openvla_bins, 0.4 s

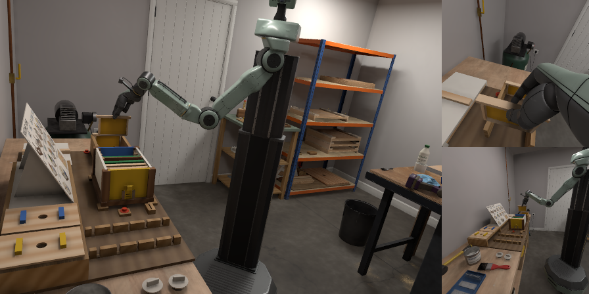R -531 -161 1592, -52 85 7, -40 -32 86, 4, tips 19 40 148, 21 71 150, 9 54 76, -13 51 67. Base. Camera 679, 15 -94 -29

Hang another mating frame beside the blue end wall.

161 144 60 128 128 128 0 128 128 128 128 128 128 128 128 128 128 128 128 128 128 128
